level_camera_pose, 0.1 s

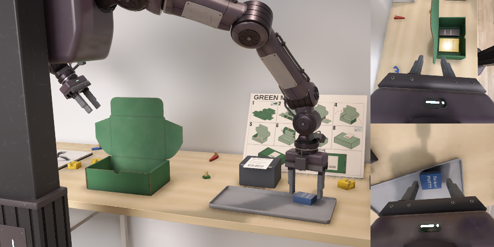R 336 456 1216, 0 100 0, 80 0 -60, 73. L -344 239 1568, 62 78 -12, -36 14 -92, 45. Base. Camera 492, -1 19 98, 100 3 0
R584614554500600500580500440073 L414560642562578488464514408045 B500500500

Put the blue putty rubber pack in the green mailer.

R584616554500600500580500439073
